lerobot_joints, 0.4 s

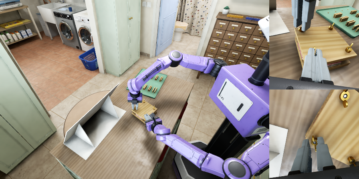R joints 102 28 63 62 -43 -92 -19, 636 -222 78, 0 0 -100, -97 25 0, 16. L joints 72 21 89 76 127 27 -72, 576 -128 75, 18 -91 -37, -98 -20 0, 2. Torso joints 777. Base. Camera 771 449 868, -14 -73 -67, -98 20 -1
{"right_j1.pos": 101.6, "right_j2.pos": 27.8, "right_j3.pos": 63.4, "right_j4.pos": 61.6, "right_j5.pos": -43.3, "right_j6.pos": -91.6, "right_j7.pos": -19.0, "right_grip.pos": 17, "left_j1.pos": 71.8, "left_j2.pos": 20.7, "left_j3.pos": 89.1, "left_j4.pos": 76.4, "left_j5.pos": 127.3, "left_j6.pos": 26.6, "left_j7.pos": -72.0, "left_grip.pos": 2, "t1.pos": 776.5, "forward.pos": 0.0, "left.pos": 0.0, "turn_left.pos": 0.0}

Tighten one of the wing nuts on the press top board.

{"right_j1.pos": 100.6, "right_j2.pos": 33.9, "right_j3.pos": 70.3, "right_j4.pos": 71.6, "right_j5.pos": -48.2, "right_j6.pos": -95.7, "right_j7.pos": -45.8, "right_grip.pos": 17, "left_j1.pos": 71.8, "left_j2.pos": 20.6, "left_j3.pos": 89.1, "left_j4.pos": 76.4, "left_j5.pos": 127.3, "left_j6.pos": 26.7, "left_j7.pos": -72.0, "left_grip.pos": 0, "t1.pos": 776.8, "forward.pos": 0.0, "left.pos": 0.0, "turn_left.pos": 0.0}
